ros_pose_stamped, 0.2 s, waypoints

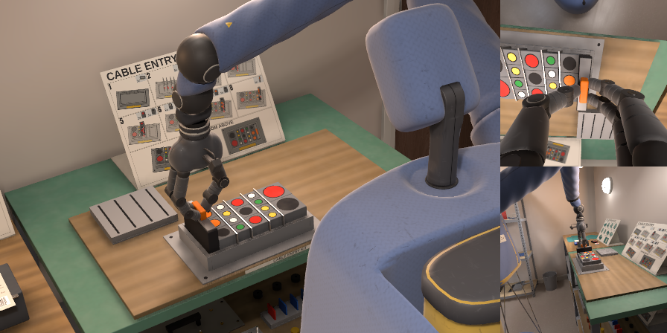R 649 141 1016, 6 4 -100, -8 100 3, 8, tips 0 -15 176, 15 15 177, -15 15 178. Camera -682 598 1972, 78 -34 -53, -44 -90 -7
pose: {position: {x: 0.6489, y: 0.1406, z: 1.0158}, orientation: {x: -0.040, y: 0.999, z: 0.017, w: 0.029}}
gripper: {position: 0.0079}
thumb: {thumb_x: 0.0000, thumb_y: -0.0154, thumb_z: 0.1760}
index: {index_x: 0.0152, index_y: 0.0153, index_z: 0.1775}
middle: {middle_x: -0.0152, middle_y: 0.0149, middle_z: 0.1777}

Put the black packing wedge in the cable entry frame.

pose: {position: {x: 0.6483, y: 0.1408, z: 1.0136}, orientation: {x: -0.040, y: 0.999, z: 0.017, w: 0.025}}
gripper: {position: 0.0000}
thumb: {thumb_x: 0.0000, thumb_y: 0.0074, thumb_z: 0.1648}
index: {index_x: 0.0152, index_y: -0.0016, index_z: 0.1703}
middle: {middle_x: -0.0152, middle_y: -0.0018, middle_z: 0.1703}
